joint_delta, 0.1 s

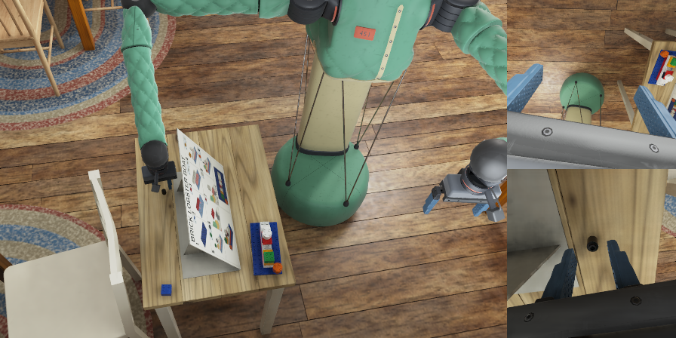R joints 64 90 -95 103 -98 60 -1, 533 -710 51, -1 0 -100, 28 -96 0, 38. L joints 87 27 -63 88 86 -116 60, 836 76 524, 0 0 -100, 0 -100 0, 110. Torso joints 745. Base. Camera 1369 -427 1467, -55 2 -84, -3 100 5

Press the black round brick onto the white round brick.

R493495496494498490501500 B500500500
